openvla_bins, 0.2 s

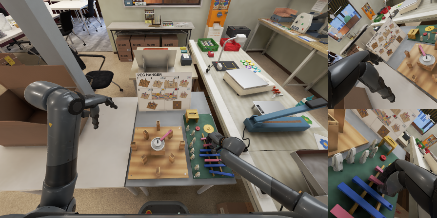R 294 223 781, 0 66 75, -16 -74 65, 8, tips 17 34 123, 25 58 124, 6 58 124, -13 41 60. L -254 27 531, -1 67 74, -33 70 -63, 96, tips 17 13 122, 29 -106 123, 6 -107 125, -18 -107 121. Base. Head 0 49. Camera 759, 0 -66 -75

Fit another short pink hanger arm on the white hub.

127 123 122 128 128 128 0 128 128 128 128 128 128 128 128 128 128 129 126 128 128 128 128 128 128 255 128 128 128 128 128 128 128 128 128 128 128 128 128 128 128 128 128
